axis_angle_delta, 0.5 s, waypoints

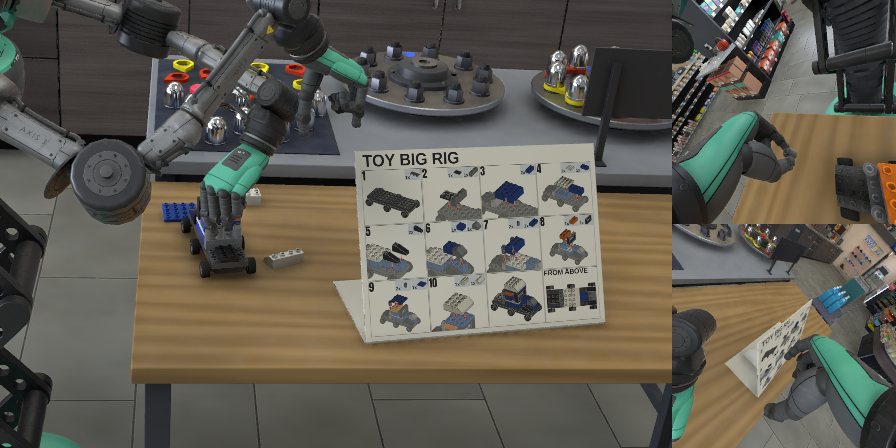R 581 -132 344, 0 1 -100, 91 41 1, 50, tips 15 2 124, 15 92 125, 6 43 74, -10 40 66, -21 39 60. L 431 -57 131, 0 1 -100, 74 67 1, 2, tips 15 -36 124, 15 -62 126, 7 -45 64, -10 -42 57, -22 -42 52. Base. Camera 350 -1650 969, 15 88 -46, 99 -12 8

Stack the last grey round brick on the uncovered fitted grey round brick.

right position: -0.1 0.1 0.0; rotation: -0.36 -0.01 -0.93 0.3; gripper: 5.1; thumb: 0.0 0.0 0.0; index: 0.0 0.0 0.0; middle: 0.0 0.0 0.0; ring: 0.0 0.0 -0.1; little: 0.0 0.0 0.0
left position: 3.2 9.5 0.4; rotation: 0.02 0.03 -1.00 19.1; gripper: 0.0; thumb: 0.1 -0.8 -0.3; index: 0.1 0.9 -0.2; middle: 0.0 0.0 0.0; ring: 0.0 0.1 0.0; little: 0.1 0.1 0.1
base: 0.0 0.0 0.0
